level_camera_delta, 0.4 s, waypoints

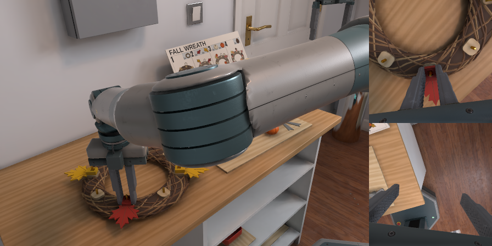R 552 295 1198, 1 100 0, 97 0 26, 128. L -168 521 565, 0 100 0, 100 0 -2, 21. Base. Camera 576, -2 49 87, 100 5 0

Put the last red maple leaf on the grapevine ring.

R500500500500500500500 L500503500500500500479 B500500500
